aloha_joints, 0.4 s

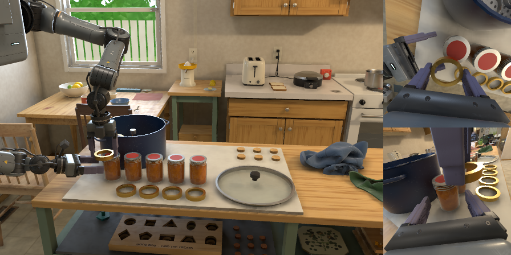R joints 7 20 -82 82 40 2 -156, 357 75 80, 77 61 -21, 62 -79 0, 84. L joints 74 19 -105 96 -71 -18 92, 397 59 142, 0 0 -100, 96 27 0, 73. Torso joints 709. Base. Camera 985 -993 665, -22 91 -34, 97 23 0
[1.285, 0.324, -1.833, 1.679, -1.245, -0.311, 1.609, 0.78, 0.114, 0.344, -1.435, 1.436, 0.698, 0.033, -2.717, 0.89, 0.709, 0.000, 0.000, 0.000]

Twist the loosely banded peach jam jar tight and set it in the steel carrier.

[1.249, 0.410, -1.789, 1.738, -1.272, -0.348, 2.414, 0.67, 0.114, 0.346, -1.435, 1.439, 0.698, 0.031, -2.718, 0.89, 0.708, 0.000, 0.000, 0.000]
